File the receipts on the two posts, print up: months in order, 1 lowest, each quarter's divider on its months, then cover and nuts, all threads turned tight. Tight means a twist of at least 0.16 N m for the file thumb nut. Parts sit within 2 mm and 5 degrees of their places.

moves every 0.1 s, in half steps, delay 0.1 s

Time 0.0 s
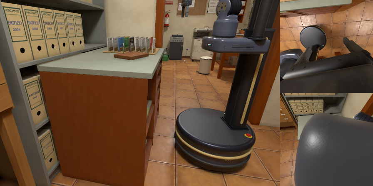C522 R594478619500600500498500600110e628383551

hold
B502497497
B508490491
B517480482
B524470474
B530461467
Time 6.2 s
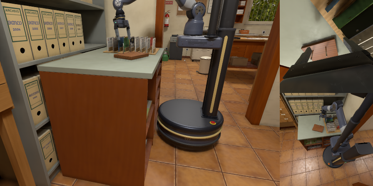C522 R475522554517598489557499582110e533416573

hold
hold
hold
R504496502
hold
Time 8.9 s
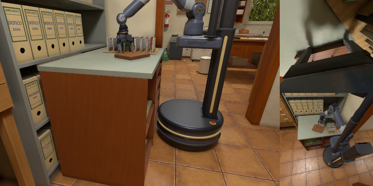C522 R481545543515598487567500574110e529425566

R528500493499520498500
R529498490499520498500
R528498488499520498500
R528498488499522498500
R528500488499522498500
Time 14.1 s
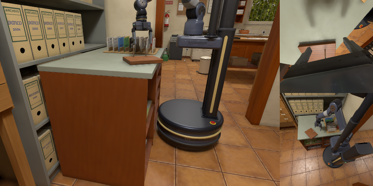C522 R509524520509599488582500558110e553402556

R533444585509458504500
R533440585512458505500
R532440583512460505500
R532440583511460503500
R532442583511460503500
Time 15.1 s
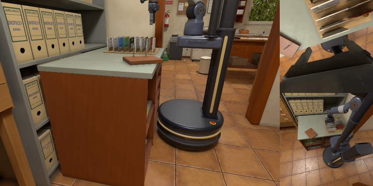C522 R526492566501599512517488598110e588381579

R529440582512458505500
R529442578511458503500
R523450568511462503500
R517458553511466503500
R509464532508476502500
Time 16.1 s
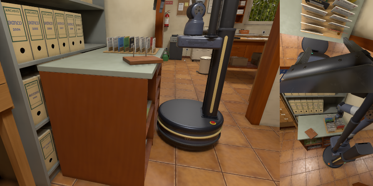C522 R534471591488597521468476592110e619380586

hold
hold
R500502500
hold
R500502500
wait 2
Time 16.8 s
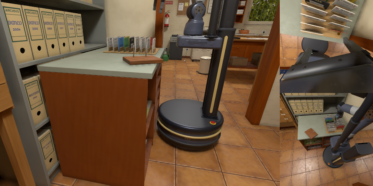C522 R534471591488597521468476592110e619380586

hold
R488506511500500500460
R475512524502498499460
R458524539501486495460
R445534548501474490460
R439546554500468488460
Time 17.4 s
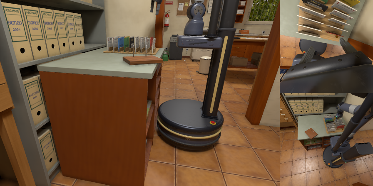C522 R527475597489597521460477589084e611379585

R437554555501466490460
R438560557503464489465
R439560554502464487500
R441560553502464487500
R439562554503464489500
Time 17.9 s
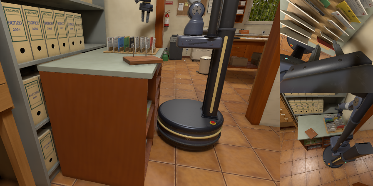C522 R510491612495598519431483571039e583382589

R440562556503464489500
R440560556500464488500
R439558554500464488500
R439554554503464489500
R442544552503464489500
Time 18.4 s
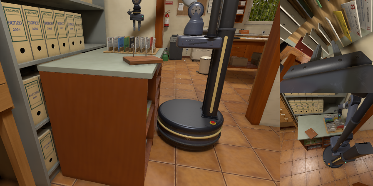C522 R493508627500598519410492543036e558394598

R452532544502466487500
R467520531501472490500
R482510517501482495500
R495504507502490499500
R501502502
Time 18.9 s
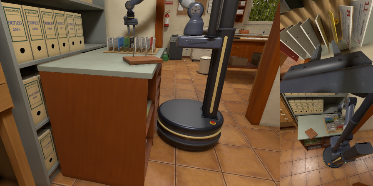C522 R483515635504598521402500518036e545406605

hold
hold
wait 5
R507514496500500500490
R509528492500500500482
R506530494
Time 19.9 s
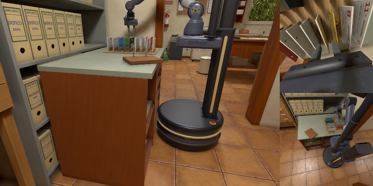C522 R483518635504598521402500518030e544407604

R503524498500500500487
R504516500
R504508500500500500488
hold
R500500500
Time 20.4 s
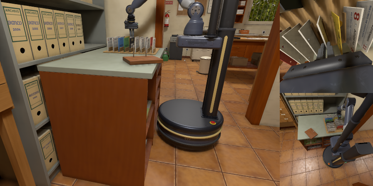C522 R484523634504598521402500518004e542408605

hold
R503496501
R503482501
R502462499
R502434499
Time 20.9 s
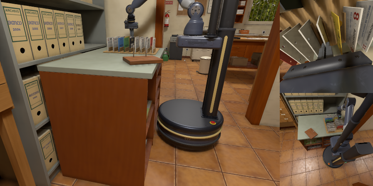C522 R484522634504598521402500518003e543408605

R501414495
R504404479
R507406461499502498500
R510414441494504494500
R511430424489508488500
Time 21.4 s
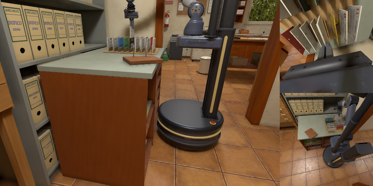C522 R485497628505598520402501519003e554396598

R516454408482514481500
R518474395479516475500
R519490389477518472500
R518498388476518470500
R519502385474518471500
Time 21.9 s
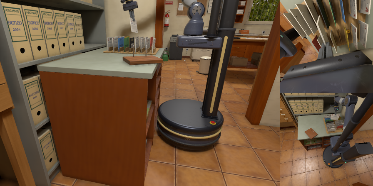C522 R488488604524597504407522529003e552397593

R518506388475520473500
R518514388475520473500
R517520390475518473500
R517528393475518473500
R515534394478518474500
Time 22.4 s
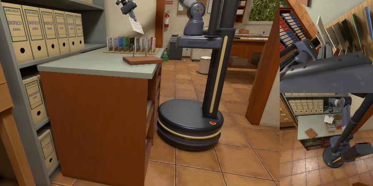C522 R493490573547585477423552536003e543404586

R514538397478518474500
R514542397476518475500
R513544400476518475500
R513542400479518475500
R513542400479518475500
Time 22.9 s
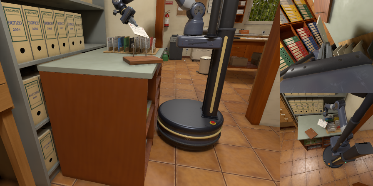C522 R497500545560565453444576533003e533416579

R512542401477518476500
R510542402477518476500
R510540402478518474500
R511540399478520474500
R510538402478520474500
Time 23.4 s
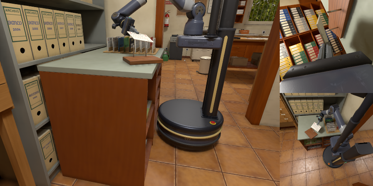C522 R500512517564538433469592523003e525432570

R508532414478520474500
R505528430478520474500
R504518451482516481500
R504512470487510486500
R502508487493506492500
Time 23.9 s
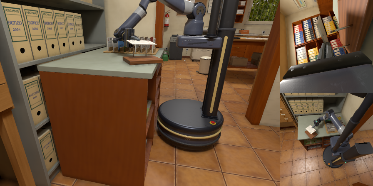C522 R502519496557510418495600508003e521449560

R502506499
R503502501
R503500501
hold
hold
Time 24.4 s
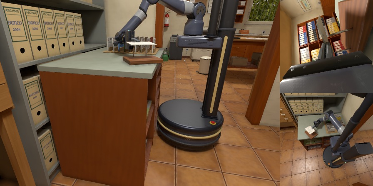C522 R502521494555505417498600505003e521451559

hold
hold
R502498503
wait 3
R508502502
R514504504500498500500
R514504504
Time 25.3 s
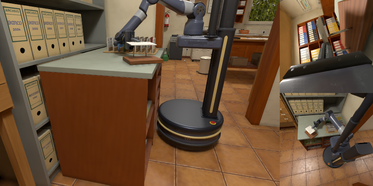C522 R503522494555505417498600505003e521451559

R514504504
hold
R505500501
hold
hold
hold
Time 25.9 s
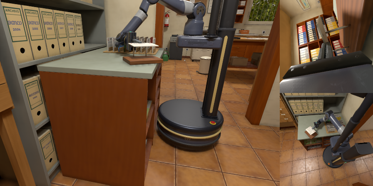C522 R505523495556506417498600505003e521451559

R501498502
R500502500
R500504500
R501506502
R502508503
R503510501
R503508501
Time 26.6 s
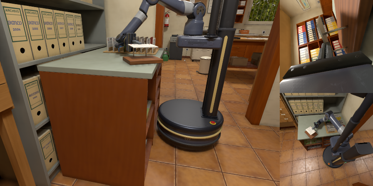C522 R505524495556505417498600505003e520453559

hold
R504494502
hold
hold
hold
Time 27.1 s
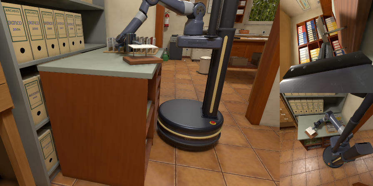C522 R505525494556506417498600506003e520453559

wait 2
R504494502
R504492502
R504488502
R501488502
R501492502
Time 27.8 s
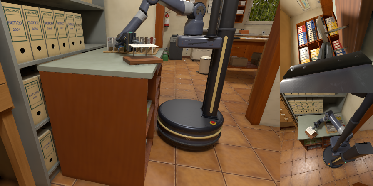C522 R505523495556506417498600505003e521452559

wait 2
R503498501
R504500500498498501500
R505504501
R504506502
R501506502
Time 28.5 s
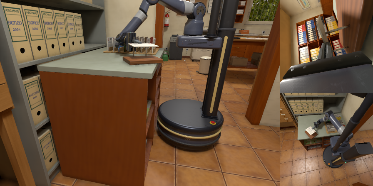C522 R505523495557505418498600505003e521452559

R503506501
R503506501
R503508501
R503498501500500500500
R503498501503500501500
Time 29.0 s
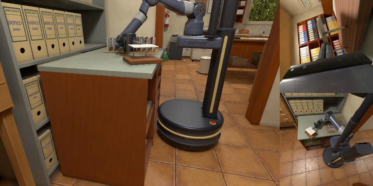C522 R505524495557504418499600504003e520454559

hold
hold
hold
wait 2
R503494501
R503492501
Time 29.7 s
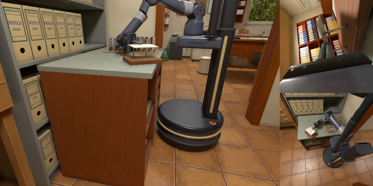C522 R505524495557505418499600505003e520454559

R501492502
hold
hold
R503498501
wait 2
R503500501
R503502501
R502504499500502500500
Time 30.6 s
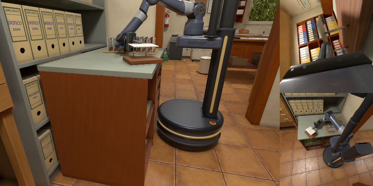C522 R505524495557505418499600505003e520453559

R501504502
R503504501
R503506501
R503508501
R503498501
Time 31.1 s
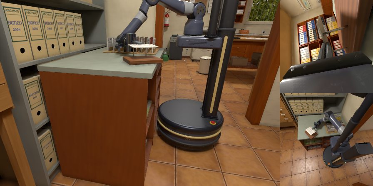C522 R505524494556504417499600504003e520454559

hold
hold
hold
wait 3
R501494502
R501492502
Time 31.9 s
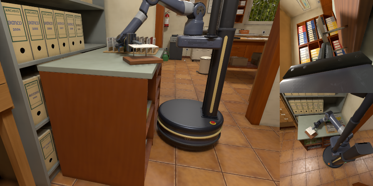C522 R505524494556505417499600505003e520453559

R503490501
hold
hold
hold
R499496503
R497494502
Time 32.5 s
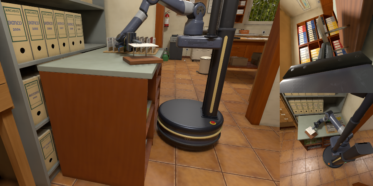C522 R505523494556505417499600505003e521452559

hold
hold
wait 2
R502502499500498500500
R502506499
R500508500
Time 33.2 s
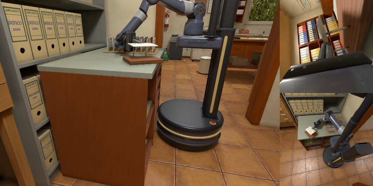C522 R504523494556505418499600505003e521453559

R501508502
R503508501
R503506501
hold
hold
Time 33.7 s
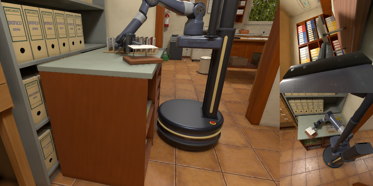C522 R504526494557505418499600505003e520455559

hold
R501510502504500502500
R501522502507500505500
R503530501510500506500
R503538501513500506500
R503550501518500508500
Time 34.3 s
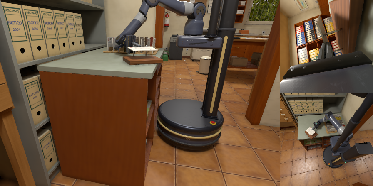C522 R504528494557508418497600508003e520456559

R500536500514500508510
R501510502506500503506
hold
hold
R502496503
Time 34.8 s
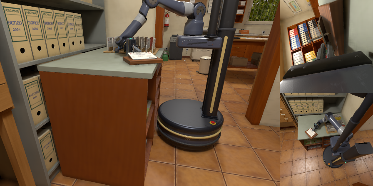C522 R504536494556519419493598518008e520457558

R498496508
R492494514
R488492523
R486492531501500502500
R491494533508494509500
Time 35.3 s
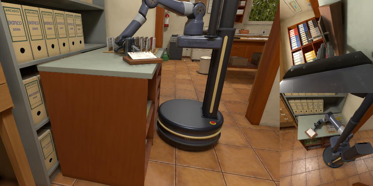C522 R502535498556519419493598518008e519457561

R502494536513488518528
R511490547518482522500
R514488564522480526500
R514482575524478530500
R514476580526478529500
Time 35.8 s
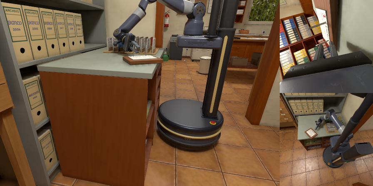C522 R502533511560542432471591530031e522442566

R513472583526478529500
R513468583524476530500
R513466583525476527500
R513466583525478527500
R512466584524478530500
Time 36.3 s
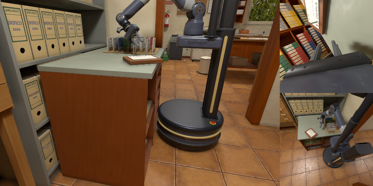C522 R505526532557568455444573539036e529424571

R511464586524476530500
R510464585526478529500
R510466585526478529500
R509466583526478529500
R507470584526478529500
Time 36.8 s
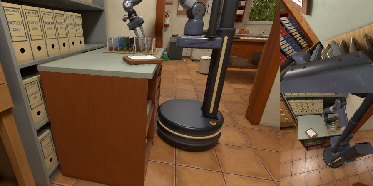C522 R507516557539591486417541537036e546402576

R507482584526478529500
R506496582526478529500
R505506569523478528500
R503512556521480525500
R502512538517486518500
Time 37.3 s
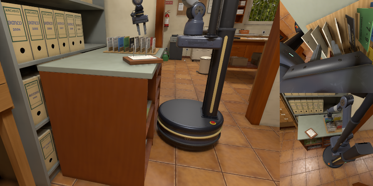C522 R508513576515598511404512526036e557394579

R501508522513490514500
R502506511
hold
R501502502
hold
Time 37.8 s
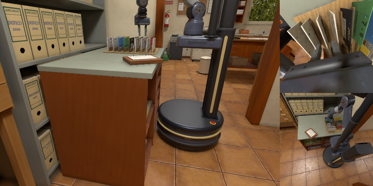C522 R508516582504598520402500519036e559393579

hold
hold
R504516500500500500490
R506532499500500500482
R504532500
R503526501500500500491
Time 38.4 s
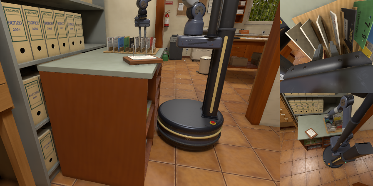C522 R508519582504598521402500519021e556394578

R503516501
R500508500500500500488
hold
hold
R503500501
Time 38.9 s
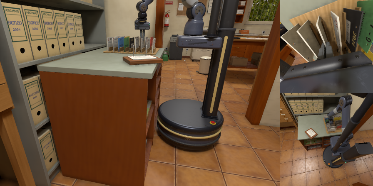C522 R508523582505598521402501519003e553396577

R503496501
R503482501
R501462502
R501434502
R502410496497502499500
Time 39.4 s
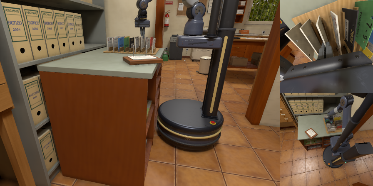C522 R508518582504598521402501519003e556394578

R504398484491506492500
R504400470484512481500
R501412451479516473500
R502428432476520470500
R500456421473520469500
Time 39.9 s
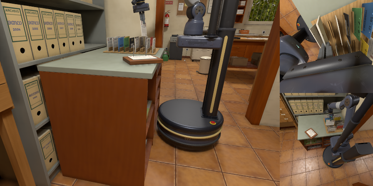C522 R509492573520598507405518527003e567388580

R499482415472520468500
R500498412472522468500
R500504412472522468500
R498514413472520468500
R495528412472520468500
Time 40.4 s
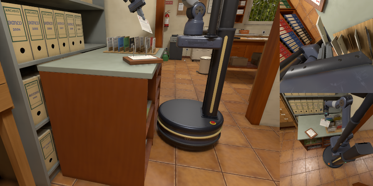C522 R509489547549583475425555536003e552397576

R497542411472522468500
R497552411472522468500
R496558414472522468500
R494562413472522468500
R494562413472522468500
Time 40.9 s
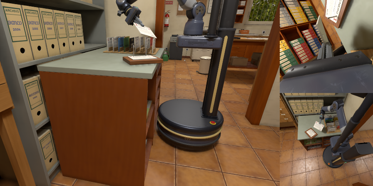C522 R507501525562559448450581531003e538412571

R494562413475522468500
R492562414475524468500
R492558419473524469500
R494548430473522469500
R495538443476520470500
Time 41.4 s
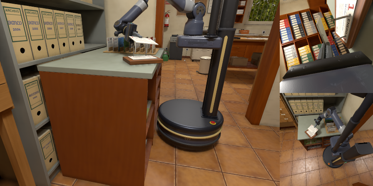C522 R505518500561520424485598514003e523442562

R496526461482516478500
R499518478487510486500
R501510490493506492500
R502506499
R503502501
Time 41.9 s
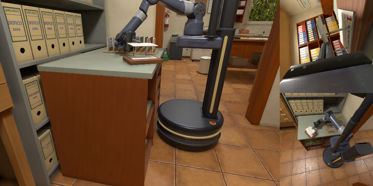C522 R504523494556505418498600505003e521452559

hold
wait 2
R503500501
R504502500
R503504498
R504504500
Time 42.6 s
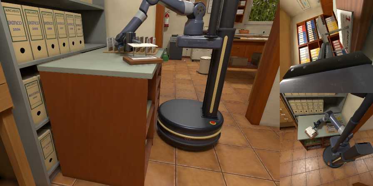C522 R504524494556505417498600505003e521453559

R503504501
R503506501
R503506501
R503504501
R501502502
